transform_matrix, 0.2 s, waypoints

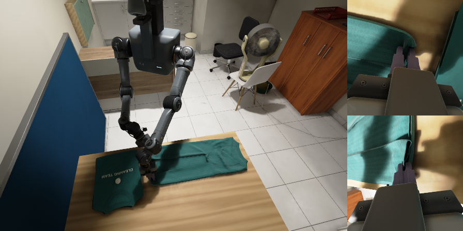R 533 158 812, 17 60 -78, 43 -76 -50, 4. L 703 233 798, 14 22 -97, 49 -86 -12, 11. Base. Camera 1046 477 1838, -64 -20 -75, -31 95 1
right matrix: 0.888 0.429 0.166 0.533 0.252 -0.756 0.604 0.158 0.384 -0.495 -0.779 0.812; gripper: 0.004
left matrix: 0.861 0.489 0.141 0.703 0.455 -0.864 0.217 0.233 0.228 -0.122 -0.966 0.798; gripper: 0.011
base: 0.000 0.000 0.000

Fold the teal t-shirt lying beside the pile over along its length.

right matrix: 0.888 0.428 0.165 0.533 0.252 -0.755 0.605 0.158 0.384 -0.496 -0.779 0.812
left matrix: 0.862 0.487 0.142 0.701 0.453 -0.865 0.217 0.234 0.228 -0.123 -0.966 0.796; gripper: 0.008
